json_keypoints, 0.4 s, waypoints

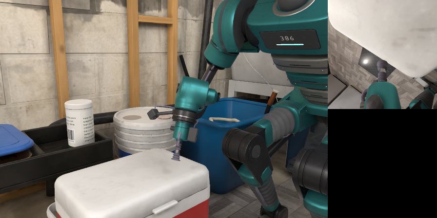R 435 -137 395, 35 11 -93, -72 -60 -34, 40. Camera 856 332 675, -62 -76 -23, -78 63 0
{"arm": {"points": [392.4, -150.0, 506.0, 456.5, -119.2, 404.8, 413.4, -155.5, 384.2]}}

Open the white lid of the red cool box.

{"arm": {"points": [412.4, -148.1, 475.5, 441.1, -129.0, 360.1, 425.4, -140.7, 356.0]}}
